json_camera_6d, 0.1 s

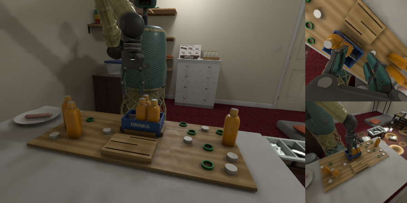R -79 -48 626, -4 95 32, -99 2 -17, 52. Camera 373, 3 -95 -32
{"arm": {"position": [-0.079, -0.048, 0.626], "rotation": [0.166, 0.319, -0.933, -0.985, 0.019, -0.169], "gripper": 0.052}}

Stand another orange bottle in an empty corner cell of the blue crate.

{"arm": {"position": [-0.131, -0.048, 0.619], "rotation": [0.089, 0.320, -0.943, -0.995, -0.005, -0.096], "gripper": 0.052}}
